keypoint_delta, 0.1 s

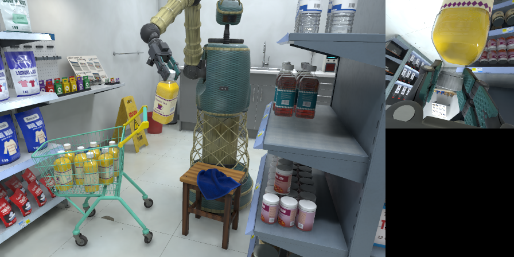R -87 117 1143, 45 68 -58, 80 -1 60, 40. Base. Camera 1195, 1 29 96, 100 -2 0

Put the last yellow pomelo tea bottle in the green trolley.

R463492525490522524475524512
